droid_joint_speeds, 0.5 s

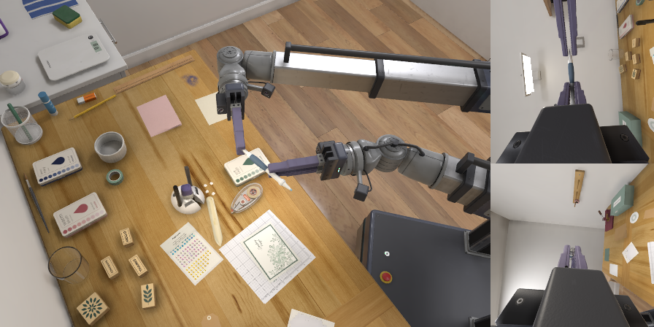R joints -7 197 213 90 -103 0, 776 147 379, -33 94 0, 0 0 -100, 9. L joints -10 16 20 -90 -34 0, 698 186 379, 92 40 0, 0 0 -100, 8. Torso joints 640. Camera 677 580 1047, 10 -51 -86, -97 -23 2

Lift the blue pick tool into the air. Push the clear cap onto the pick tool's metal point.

[0.00, 0.001, 0.001, 0.00, 0.00, 0.00, 1.00, 0.00, 0.000, 0.000, 0.00, 0.00, 0.00, 1.00, 0.000]
